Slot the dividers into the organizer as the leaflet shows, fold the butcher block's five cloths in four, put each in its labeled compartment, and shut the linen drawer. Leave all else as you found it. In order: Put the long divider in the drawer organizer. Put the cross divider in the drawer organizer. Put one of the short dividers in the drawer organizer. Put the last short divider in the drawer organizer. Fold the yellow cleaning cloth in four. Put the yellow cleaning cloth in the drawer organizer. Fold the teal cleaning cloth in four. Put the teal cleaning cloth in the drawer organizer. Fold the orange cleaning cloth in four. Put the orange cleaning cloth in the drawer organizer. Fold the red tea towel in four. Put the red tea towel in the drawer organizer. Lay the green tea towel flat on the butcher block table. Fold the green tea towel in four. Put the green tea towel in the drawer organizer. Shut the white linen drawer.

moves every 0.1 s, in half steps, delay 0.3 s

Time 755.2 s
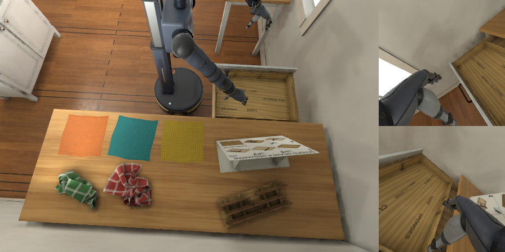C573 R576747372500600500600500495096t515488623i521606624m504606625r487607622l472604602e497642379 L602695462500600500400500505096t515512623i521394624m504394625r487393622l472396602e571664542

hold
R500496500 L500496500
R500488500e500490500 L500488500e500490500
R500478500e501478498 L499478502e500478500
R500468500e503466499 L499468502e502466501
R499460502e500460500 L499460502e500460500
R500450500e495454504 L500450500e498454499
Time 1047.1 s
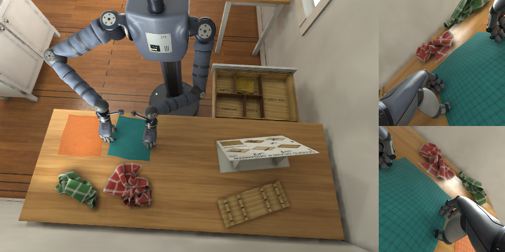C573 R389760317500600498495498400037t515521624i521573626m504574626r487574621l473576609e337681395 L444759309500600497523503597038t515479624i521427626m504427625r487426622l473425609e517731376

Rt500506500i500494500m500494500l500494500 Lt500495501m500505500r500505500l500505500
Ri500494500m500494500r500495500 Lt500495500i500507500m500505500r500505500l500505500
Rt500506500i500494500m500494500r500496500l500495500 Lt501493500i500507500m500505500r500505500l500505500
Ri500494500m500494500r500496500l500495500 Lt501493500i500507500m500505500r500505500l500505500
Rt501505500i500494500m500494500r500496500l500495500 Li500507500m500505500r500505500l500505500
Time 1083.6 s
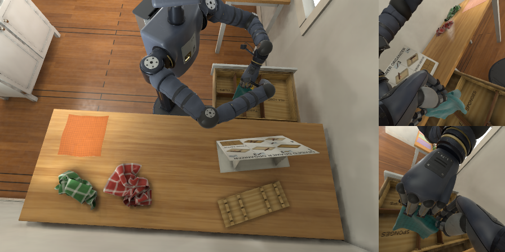C573 R603723376497600504551499586000t517538625i522552626m504550625r487547621l472549610e523669312 L584723388505600494552502586000t514459625i520447626m504450627r487453622l472451609e597701481

B511501565
B510501561
B509501555
B509501550
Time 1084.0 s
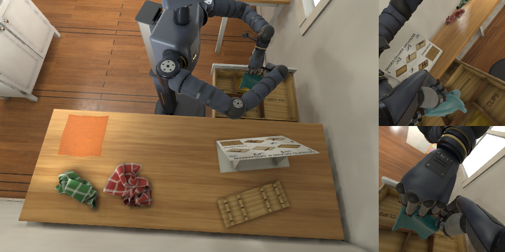C573 R617723405496600503529499596000t517539625i522552626m504550625r487547621l472549610e557669326 L596723411506600496530502595000t514459625i520447626m504450627r487453622l472451609e584701507

B508501544
R499500497 B506501537
L499500497 B505501530
B504501524
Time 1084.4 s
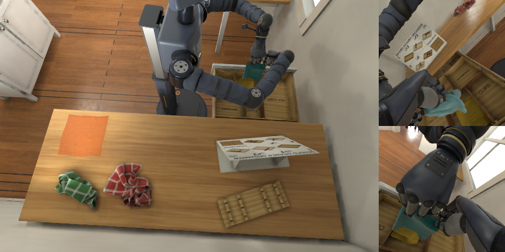C573 R621723423495600502516499599000t517539625i522552626m504549625r487547621l472549610e571669334 L599723426507600497516502599000t514459625i520447626m504450627r487453622l472451609e576701518

R499498497 B503501518
B502501510
hold
hold
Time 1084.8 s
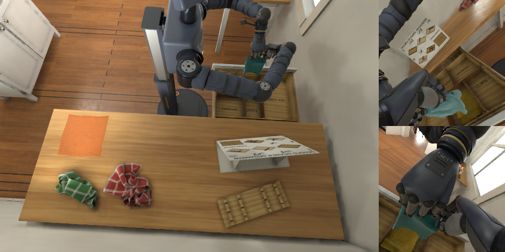C573 R623723434495600502507499600000t517539625i522552626m504549625r487547621l472549610e582669342 L601723435507600497508502600000t514459625i520447626m504450627r487453622l472451609e569701526

hold
hold
R500500500 L500500500
hold
